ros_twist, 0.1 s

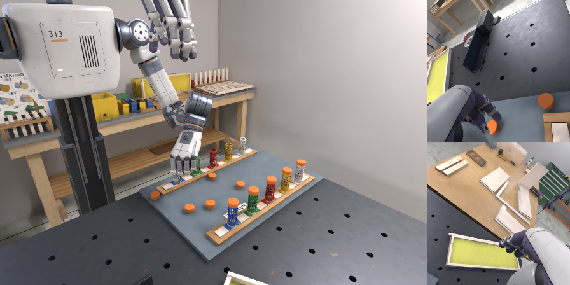R 634 30 1337, 0 0 -100, 100 0 0, 96, tips 15 -12 123, 21 106 124, 4 106 125, -13 107 122, -28 104 102. L 473 144 954, 0 0 -100, -50 86 0, 32, tips 15 -14 125, 15 -78 126, 6 -44 74, -10 -40 66, -21 -40 60. Base. Camera 1039 -214 1378, -69 59 -43, 65 76 1

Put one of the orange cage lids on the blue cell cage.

right_twist: {linear: {x: 0.000, y: 0.000, z: 0.000}, angular: {x: 0.00, y: 0.00, z: 0.00}}
right_gripper: {position: 0.096}
right_thumb: {thumb_x: 0.000, thumb_y: 0.000, thumb_z: 0.000}
right_index: {index_x: 0.000, index_y: 0.000, index_z: 0.000}
right_middle: {middle_x: 0.000, middle_y: 0.000, middle_z: 0.000}
right_ring: {ring_x: 0.000, ring_y: 0.000, ring_z: 0.000}
right_little: {little_x: 0.000, little_y: 0.000, little_z: 0.000}
left_twist: {linear: {x: 0.169, y: -0.060, z: -0.081}, angular: {x: 0.00, y: 0.00, z: 0.00}}
left_gripper: {position: 0.028}
left_thumb: {thumb_x: 0.000, thumb_y: 0.000, thumb_z: 0.000}
left_index: {index_x: 0.000, index_y: 0.000, index_z: 0.000}
left_middle: {middle_x: 0.000, middle_y: 0.000, middle_z: 0.000}
left_ring: {ring_x: 0.000, ring_y: 0.000, ring_z: 0.000}
left_little: {little_x: 0.000, little_y: 0.000, little_z: 0.000}
cmd_vel: {linear: {x: 0.000, y: 0.000}, angular: {z: 0.00}}
